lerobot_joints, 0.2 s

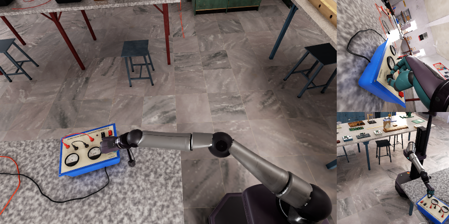R joints -55 79 59 30 -52 27 -35, 341 805 111, 33 36 -87, -27 92 27, 6, tips 15 32 124, 15 61 125, 6 45 63, -10 43 56, -22 42 51. Torso joints 588. Camera -56 446 956, 59 5 -81, -1 -100 -7
{"j1.pos": -55.1, "j2.pos": 78.8, "j3.pos": 59.0, "j4.pos": 29.6, "j5.pos": -52.2, "j6.pos": 27.4, "j7.pos": -34.9, "grip.pos": 6, "thumb_x.pos": 14.9, "thumb_y.pos": 32.3, "thumb_z.pos": 123.5, "index_x.pos": 15.4, "index_y.pos": 60.8, "index_z.pos": 125.4, "middle_x.pos": 6.5, "middle_y.pos": 45.1, "middle_z.pos": 62.7, "ring_x.pos": -10.1, "ring_y.pos": 42.9, "ring_z.pos": 55.7, "little_x.pos": -22.2, "little_y.pos": 42.2, "little_z.pos": 50.6, "t1.pos": 588.5}

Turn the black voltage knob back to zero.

{"j1.pos": -51.0, "j2.pos": 81.7, "j3.pos": 69.5, "j4.pos": 32.2, "j5.pos": -50.2, "j6.pos": 26.4, "j7.pos": -60.5, "grip.pos": 0, "thumb_x.pos": 15.5, "thumb_y.pos": 57.3, "thumb_z.pos": 113.6, "index_x.pos": 21.2, "index_y.pos": 32.1, "index_z.pos": 112.9, "middle_x.pos": 6.4, "middle_y.pos": 45.2, "middle_z.pos": 62.7, "ring_x.pos": -10.2, "ring_y.pos": 43.1, "ring_z.pos": 55.6, "little_x.pos": -21.5, "little_y.pos": 41.3, "little_z.pos": 51.3, "t1.pos": 588.5}
